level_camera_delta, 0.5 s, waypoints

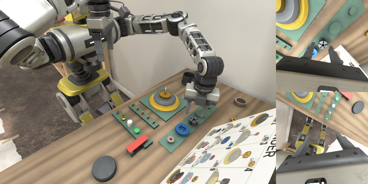R -118 217 505, 0 100 0, -16 0 -99, 92. L 226 440 412, 0 100 0, 94 0 -33, 47. Base. Camera 1289, -1 63 78, 100 1 0

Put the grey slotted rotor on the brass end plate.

R500500500 L503539493500500500500 B500500500
